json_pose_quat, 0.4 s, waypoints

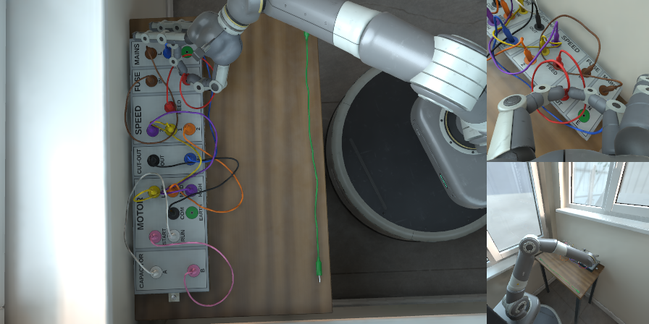R 597 -355 76, 69 12 -71, 32 -93 16, 5, tips 0 -18 158, 30 122 159, 0 10 160, -30 122 159. Base. Camera 614 12 1373, -4 -11 -99, -90 43 -1
{"arm": {"position": [0.597, -0.355, 0.076], "rotation": [0.011, 0.906, 0.183, 0.381], "gripper": 0.005, "thumb": [0.000, -0.018, 0.158], "index": [0.030, 0.122, 0.159], "middle": [0.000, 0.010, 0.160], "ring": [-0.030, 0.122, 0.159]}, "base": [0.000, 0.000, 0.000]}

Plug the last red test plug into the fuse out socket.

{"arm": {"position": [0.598, -0.355, 0.069], "gripper": 0.000, "thumb": [0.000, -0.012, 0.155], "index": [0.030, 0.113, 0.166], "middle": [0.000, 0.003, 0.156], "ring": [-0.030, 0.114, 0.166]}}
